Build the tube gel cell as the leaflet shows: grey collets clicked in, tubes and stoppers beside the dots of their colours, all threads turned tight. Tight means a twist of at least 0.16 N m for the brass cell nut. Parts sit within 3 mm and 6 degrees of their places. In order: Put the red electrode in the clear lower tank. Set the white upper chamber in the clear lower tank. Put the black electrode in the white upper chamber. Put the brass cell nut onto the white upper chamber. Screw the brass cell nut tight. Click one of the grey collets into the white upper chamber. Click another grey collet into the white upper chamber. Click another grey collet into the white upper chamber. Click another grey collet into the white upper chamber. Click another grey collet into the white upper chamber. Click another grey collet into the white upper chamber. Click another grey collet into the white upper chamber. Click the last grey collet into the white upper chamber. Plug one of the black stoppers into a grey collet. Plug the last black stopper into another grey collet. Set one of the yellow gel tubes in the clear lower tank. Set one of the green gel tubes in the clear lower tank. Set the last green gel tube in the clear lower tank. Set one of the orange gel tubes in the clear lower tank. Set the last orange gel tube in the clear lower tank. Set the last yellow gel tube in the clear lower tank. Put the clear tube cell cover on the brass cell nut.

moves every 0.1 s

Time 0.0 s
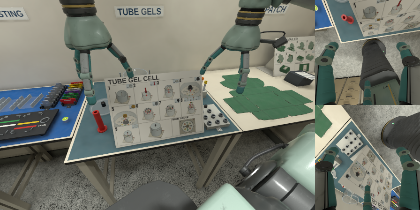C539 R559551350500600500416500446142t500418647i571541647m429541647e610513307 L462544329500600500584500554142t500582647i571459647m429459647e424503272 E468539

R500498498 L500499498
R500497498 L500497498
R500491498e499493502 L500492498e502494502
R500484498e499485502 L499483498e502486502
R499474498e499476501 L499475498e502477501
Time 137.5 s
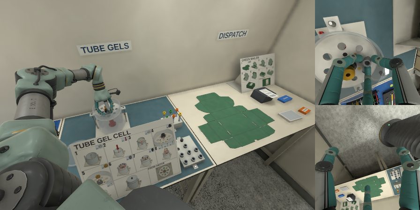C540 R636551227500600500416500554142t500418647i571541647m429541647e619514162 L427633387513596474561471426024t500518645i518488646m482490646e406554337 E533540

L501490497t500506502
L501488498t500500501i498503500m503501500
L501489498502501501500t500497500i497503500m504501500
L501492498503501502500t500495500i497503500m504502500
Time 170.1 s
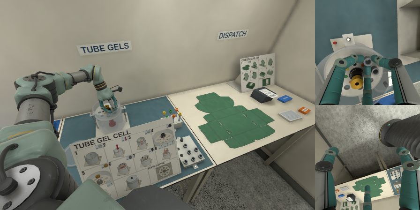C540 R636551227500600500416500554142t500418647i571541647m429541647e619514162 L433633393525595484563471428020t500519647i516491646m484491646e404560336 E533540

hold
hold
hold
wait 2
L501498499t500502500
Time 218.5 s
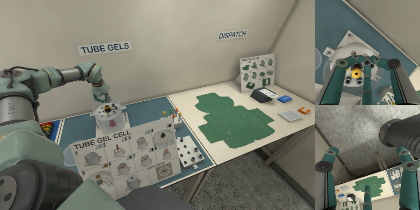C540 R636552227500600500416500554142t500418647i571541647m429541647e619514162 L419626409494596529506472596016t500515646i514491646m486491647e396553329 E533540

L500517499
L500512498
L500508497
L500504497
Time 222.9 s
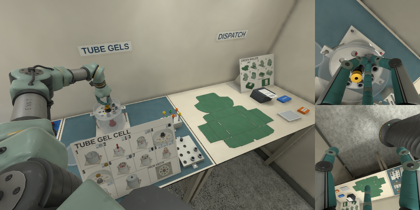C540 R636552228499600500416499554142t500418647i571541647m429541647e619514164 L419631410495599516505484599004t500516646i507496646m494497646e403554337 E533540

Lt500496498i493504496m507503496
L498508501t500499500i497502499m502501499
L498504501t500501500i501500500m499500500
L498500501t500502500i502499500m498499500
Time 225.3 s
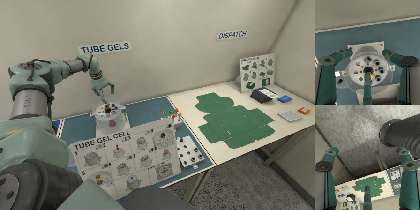C540 R636552227500600500416500554142t500418647i571541647m429541647e619514162 L418622415500599517575489565079t500548647i542476647m459476646e406550337 E533540

L498499503501520502500
L499498503500517502500
L500498502500513502500
hold
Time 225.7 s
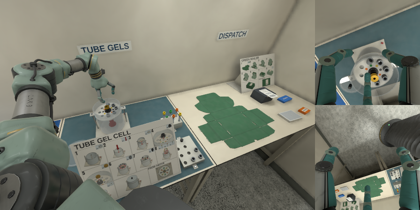C540 R636552227500600500416500554142t500418647i571541647m429541647e619514162 L417622417501599517587491548079t500548647i542476647m459476646e407551338 E533540

hold
L499498498501501500500
L499498498
hold
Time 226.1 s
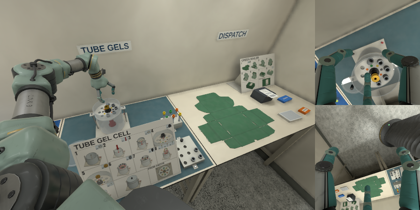C540 R636552227500600500416500554142t500418647i571541647m429541647e619514162 L417622417501598518589491545079t500548647i542476647m459476646e406551337 E533540

L500499499500500500500
L501503499
L501508500
L501513501
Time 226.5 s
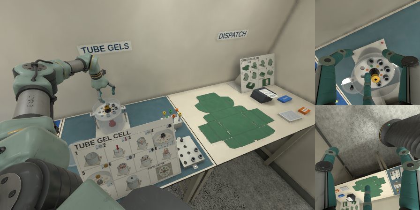C540 R636552227500600500416500554142t500418647i571541647m429541647e619514162 L417623417501598517589491545079t500548647i542476647m459476646e407551338 E533540

L500516501
L500515501
L500512500
L500509500
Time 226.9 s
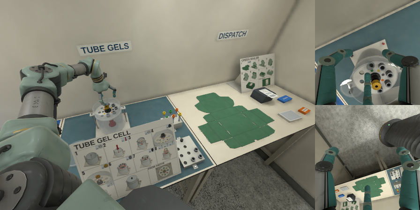C540 R636552227500600500416500554142t500418647i571541647m429541647e619514162 L417628418501598517589491545079t500548647i542476647m459476646e409554339 E533540

L500507499
L501505499
L501504499
L501504499
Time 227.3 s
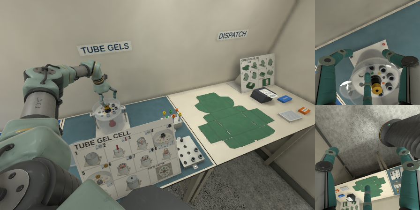C540 R636552227500600500416500554142t500418647i571541647m429541647e619514162 L417631418501598517589491545079t500548647i542476647m459476646e410555340 E533540

L500504499
L501502500
L501499501
L500498499
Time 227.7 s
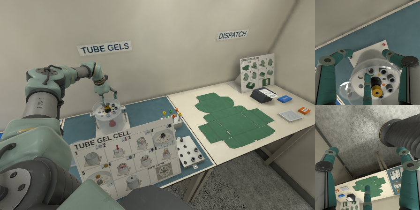C540 R636552227500600500416500554142t500418647i571541647m429541647e619514162 L418632418501598517589491545080t500548647i542476647m458476646e411556340 E533540

L499498497
L498496495
L498494495
L498492496
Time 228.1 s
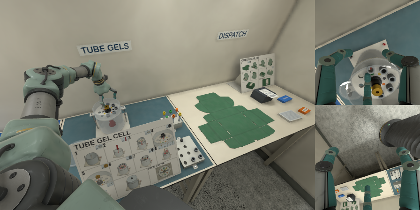C540 R636552227500600500416500554142t500418647i571541647m429541647e619514162 L417632417501598517589491545080t500548647i542476647m458476646e409555339 E533540

L499490497
L499484498
L500479498
L500478498
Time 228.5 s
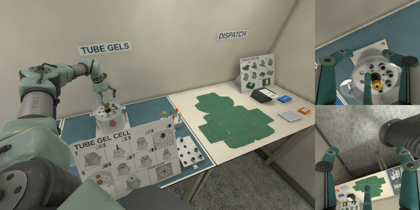C540 R636552227500600500416500554142t500418647i571541647m429541647e619514162 L417629417501598517589491545080t500548647i542476647m458476646e408553339 E533540

L500482498
L500489498
hold
hold
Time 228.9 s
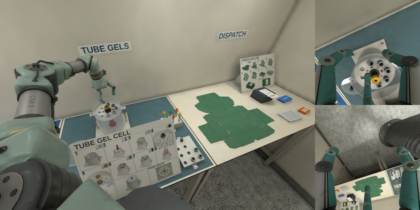C540 R636552227500600500416500554142t500418647i571541647m429541647e619514162 L417623417501598517589491545080t500548647i542476647m458476646e407552338 E533540

L500498499
hold
hold
hold
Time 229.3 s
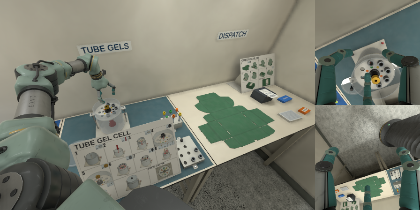C540 R636552227500600500416500554142t500418647i571541647m429541647e619514162 L417623417501598517589491545080t500548647i542476647m458476646e407552338 E533540

hold
hold
hold
hold
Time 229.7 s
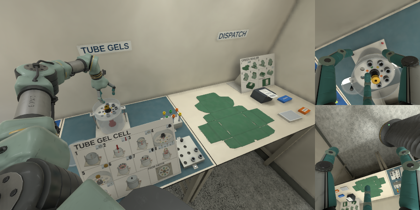C540 R636552227500600500416500554142t500418647i571541647m429541647e619514162 L417623417501598517589491545080t500548647i542476647m458476646e407552338 E533540

L502502503
L504505507
L506508510
L506508510
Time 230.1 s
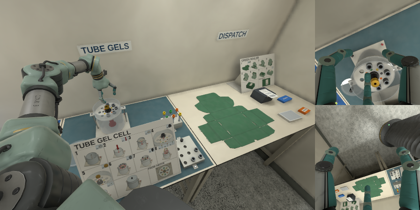C540 R636552227500600500416500554142t500418647i571541647m429541647e619514162 L418625420501598517589491545080t500548647i542476647m458476646e411553340 E533540

L504506506
L501504501
L499503498
L497503496
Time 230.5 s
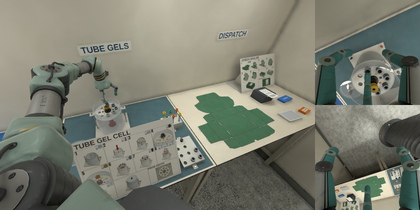C540 R636552227500600500416500554142t500418647i571541647m429541647e619514161 L419627421501598517589491545080t500548647i542476647m458476646e413554342 E533540

L497502495
L497501495
L497501495
L497500496
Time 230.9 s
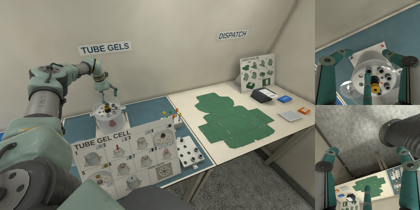C540 R636552227500600500416500554142t500418647i571541647m429541647e619514162 L418628420501598517589491545080t500548647i542476647m458476646e412555341 E533540

L498494496
L499487497
L500481497500497499500
L500480496500493499500t500496500i496502500m504502500
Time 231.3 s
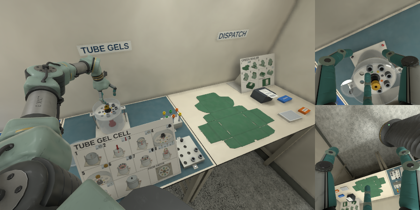C540 R636552227500600500416500554142t500418647i571541647m429541647e619514162 L418626420501598517589491546079t500548647i542476647m458476646e411553340 E533540

L500484495500489499500t500495500
L501490494500486499500t500495500i496502500m504502500
L501495493500484498500t500495500i496503500m504502500e498494499
L501497492500483498500t500495500i496503500m504502500
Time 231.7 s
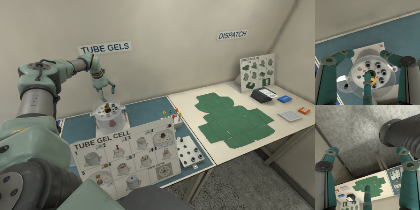C540 R636552227500600500416500554142t500418647i571541647m429541647e619514162 L418622418500598517581490558070t500542647i537478647m463479646e409551339 E533540

L501498492500482498500t500495500i495503500m504502500
L501499493500483498500t500495500i495502500m504502500
L501499493500483498500t500495500i495502500m504502500
L501499493500483498500t500494500i495503500m504502500
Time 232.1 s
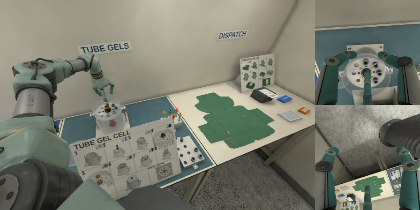C540 R636552227500600500416500554142t500418647i571541647m429541647e619514162 L418622416499599517568488572059t500536647i533481647m467481646e407550338 E533540

L501499493500483498500t500494500i495503500m504502500
L501499492500483498500t500494500i495503500m504502500
L501499492500483498500t500494500i495503500m504502500
L501499492500483498500t500495500i495503500m504502500
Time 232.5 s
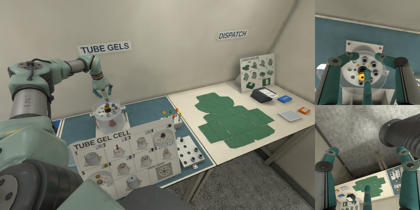C540 R636552227500600500416500554142t500418647i571541647m429541647e619514162 L418622414498599517550487586045t500528647i526485647m472483646e405550337 E533540

L501499493500483498500t500495500i495503500m504503500
L500499493500483498500t500495500i495503500m504503500
L500499493500483498500t500495500i495503500m504502500
L501499493500483498500t500495500i495503500m504502500
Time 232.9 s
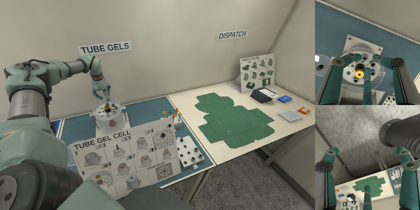C540 R636552227500600500416500554142t500418647i571541647m429541647e619514162 L419622412497599516531486594033t500522647i520488647m476486646e404550336 E533540

L501499493500483499500t500495500i495503500m504502500
L501499493500483499500t500495500i495503500m504502500
L501499493500485499500t500495500i495503500m504502500
L501499494501488499500t500495500i495503500m504502500
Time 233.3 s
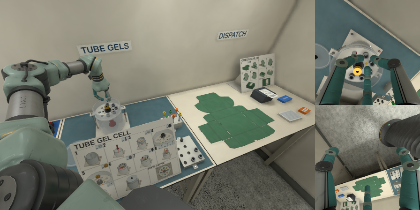C540 R636552227500600500416500554142t500418647i571541647m429541647e619514162 L419623410495599515511486598021t500516647i515491647m481488646e403550335 E533540

L500498496501493499500t500495500i495503500m504503500
Lt500495500i495503499m504503500
Lt500495500i494503499m504503500
Lt500494500i495503500m504502500
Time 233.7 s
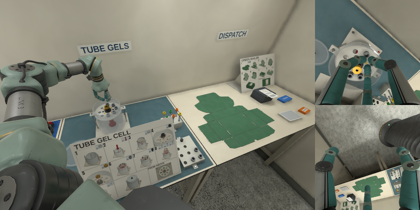C540 R636552227500600500416500554142t500418647i571541647m429541647e619514162 L419622410495599515505485599009t500509647i509495647m485492647e402550334 E533540

Lt500495500i496503500m504502500
L501500499i496503500m504502500
L501504499t500497499m504503500
L500509498m504503500
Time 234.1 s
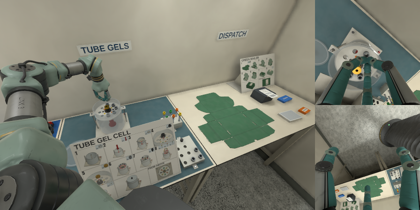C540 R636552227500600500416500554142t500418647i571541647m429541647e619514162 L419623410495599515505485599002t500507648i506496648m490494647e402550334 E533540

L500514498499500500500m505503500
L500517498m505503500
L500519499i496503498m502501499
L500519499t500494497i493505496m505503497
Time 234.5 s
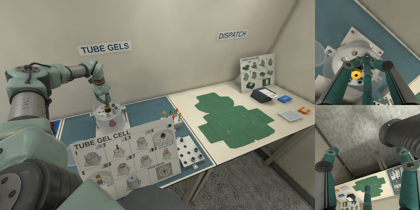C540 R636552227500600500416500554142t500418647i571541647m429541647e619514162 L419628410495599514505486599000t500507648i506496648m492496648e403552335 E533540

L500516499
L499515498i493504496
Lt500489494i487507492m509506494
L497514499t500478486i474515479m523514482
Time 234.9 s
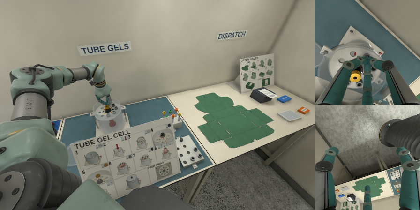C540 R636552228499600500416499554142t500418647i571541647m429541647e618514164 L419631411495599516505484599000t500507648i506498647m494497645e404554338 E533540

Lt500468477i463520464m533519469
Lt500468476i463521462m533519467
hold
L497511496m532520468
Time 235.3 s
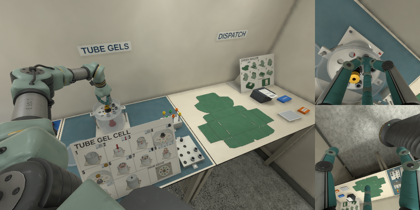C540 R636552228500600500416500554142t500418647i571541647m429541647e619514163 L419631411495599516505484599000t500505646i505497647m495496645e404554337 E533540

L497505496
L497496497
L497482497
L499467497t500470478i464521463m532519469
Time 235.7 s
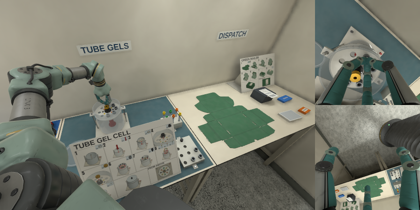C540 R636552227500600500416500554142t500418647i571541647m429541647e619514162 L419629410495599515505486599000t500505646i505497647m495497645e404553335 E533540

L508453495t500480485i473516475m523514479
L519450490t500500496i495504492m504503495e500479499
L536456485499500500500t500515500i512494499m488494501
L550466481t500515501i513492501m487492503
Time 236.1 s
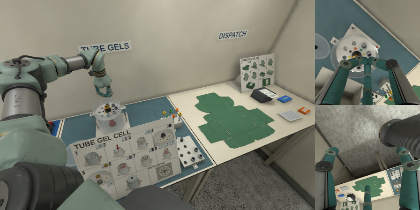C540 R636551227500600500416500554142t500418647i571541647m429541647e619514162 L427613407495599514505486599007t500513645i509495645m491495644e402547334 E533540

L560477479498500500500i512492502m488493503
L563484478498501499500
L564488476497501499500
L563489474
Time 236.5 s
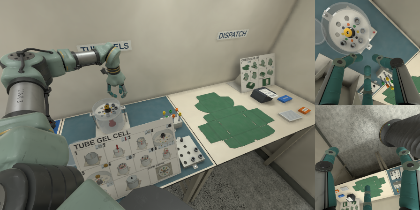C540 R636551227500600500416500554142t500418647i571541647m429541647e619514162 L448608400496599512506488599027t500521647i519489647m481490646e407542337 E533540

L562490472498500499500
L562490471498500499500
L561490470498500499500e531487514
L561490469497500499500
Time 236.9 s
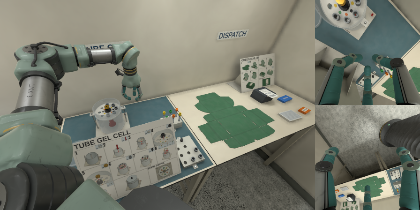C540 R636551227500600500416500554142t500418647i571541647m429541647e619514162 L470605390496599510506490599027t500522647i519489647m481489646e415539341 E533540

L560489468
L560489467498501498500
L559490465498501499500
L558490464498501499500
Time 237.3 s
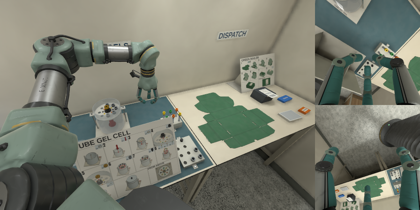C540 R636552227500600500416500554142t500418647i571541647m429541647e619514162 L491602379497600507507493600027t500522647i519489647m481489646e427535345 E533540

L556490462497500499500
L555490461
L554490460498500498500
L554490459498501499500e547492505
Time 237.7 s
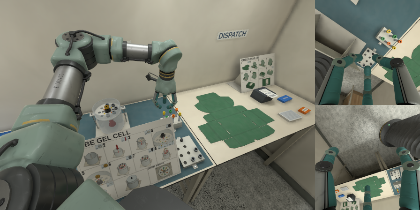C540 R636552227500600500416500554142t500418647i571541647m429541647e618514162 L510599366498600505507495600027t500522647i519489647m481489646e441532349 E533540

L553490458498501499500e548492503
L552490457497501499500e550492501
L551491455
L549494455498500499500
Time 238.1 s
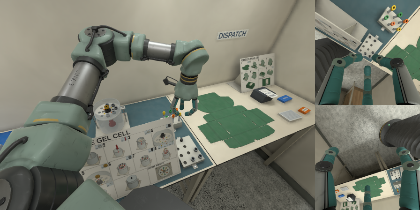C540 R636552227500600500416500554142t500418647i571541647m429541647e618514162 L528596351498600503508498600027t500522647i519489647m481489646e457529349 E533540

L547505456498500499500
L543520459498500499500
L535538467
L525551476499500498500
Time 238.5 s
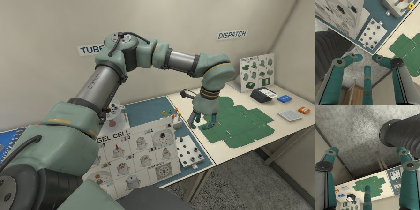C540 R635552227500600500416500554142t500418647i571541647m429541647e618514162 L543604339499600501508499600027t500522647i519489647m481489646e473533349 E533540

L514561485
L506565491499500499500
L501567496
L499567498
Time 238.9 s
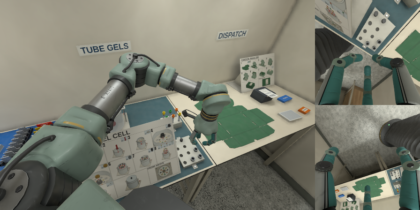C540 R635552227500600500416500554142t500418647i571541647m429541647e618514162 L546626335499600500507500600027t500522647i519489647m481489646e479548350 E533540

L499567499
L499566499
L499560499
L498551500
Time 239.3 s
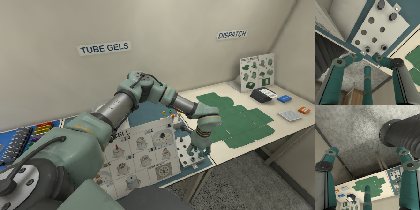C540 R635552227500600500416500554142t500418647i571541647m429541647e618514162 L546649335499600500507500600027t500522647i519489647m481489646e482563349 E533540

L498537500
L498524500
L498512499
hold
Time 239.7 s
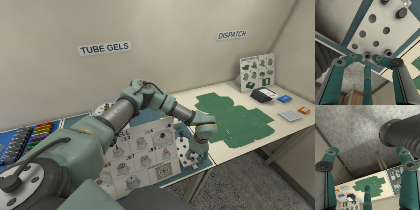C540 R635552227500600500416500554142t500418647i571541647m429541647e618514162 L546657335500600500507500600027t500522647i519489647m481489646e483571348 E533540

hold
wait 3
L498499501
hold
hold
